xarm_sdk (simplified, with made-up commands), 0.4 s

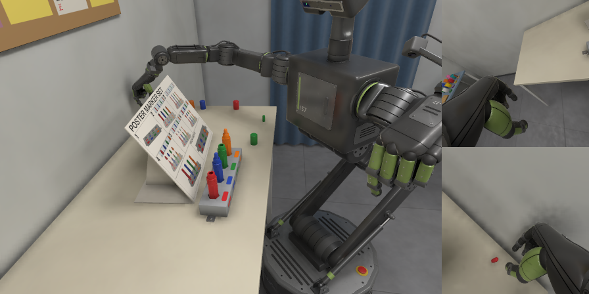R 512 -592 115, -1 0 -100, 89 -45 -1, 14, tips 15 27 124, 15 67 126, 7 43 74, -9 40 66, -21 39 59. L 339 429 301, 0 0 -100, -100 9 0, 27, tips 15 -17 125, 15 -75 125, 6 -44 74, -10 -41 66, -21 -39 59. Base. Camera 700 627 599, -34 -78 -53, -89 44 -8
right.set_servo_cartesian([511.7, -591.5, 115.0, -179.7, 0.1, 63.0])
right.set_gripper_position(120)
right.move_thumb(14.5, 26.5, 124.2)
right.move_index(14.9, 66.8, 125.7)
right.move_middle(6.7, 43.5, 73.6)
right.move_ring(-9.5, 40.1, 65.5)
right.move_little(-20.9, 38.9, 59.4)
left.set_servo_cartesian([339.5, 429.2, 301.3, 179.8, -0.2, -94.9])
left.set_gripper_position(242)
left.move_thumb(15.2, -17.3, 124.9)
left.move_index(15.4, -75.4, 125.5)
left.move_middle(6.1, -43.9, 74.2)
left.move_ring(-9.9, -40.6, 65.7)
left.move_little(-21.1, -38.9, 59.3)
base.move(0.0, 0.0, 0.0)

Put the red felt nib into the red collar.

right.set_servo_cartesian([519.5, -591.4, 79.7, -179.9, -0.3, 63.0])
right.set_gripper_position(123)
right.move_thumb(14.6, 26.4, 124.2)
right.move_index(15.2, 67.3, 125.6)
right.move_middle(6.6, 43.7, 73.7)
right.move_ring(-9.5, 40.2, 65.1)
right.move_little(-20.7, 38.8, 59.4)
left.set_servo_cartesian([339.8, 429.0, 301.3, 179.7, -0.3, -94.9])
left.move_thumb(15.3, -17.4, 124.9)
left.move_index(15.3, -76.0, 125.4)
left.move_middle(6.0, -44.0, 74.4)
left.move_ring(-10.1, -40.6, 65.4)
left.move_little(-20.8, -38.8, 59.4)
base.move(0.0, 0.2, 0.0)
